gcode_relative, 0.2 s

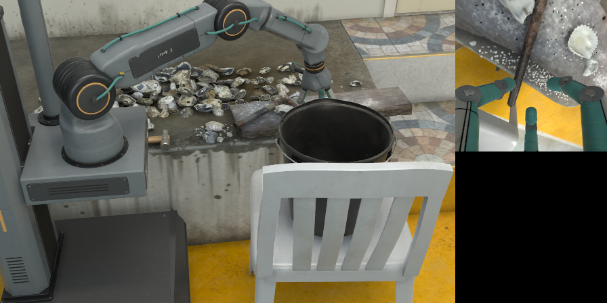R 704 327 518, 18 12 -98, 97 16 20, 50, tips 0 -33 147, 29 17 146, -28 17 146. Camera 294 -1275 1526, 6 81 -58, 100 -9 -2

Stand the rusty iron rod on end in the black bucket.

G91 G1 X-0.7 Y-3.9 Z-0.7 A-2.0 B-0.2 C6.0 S50.3
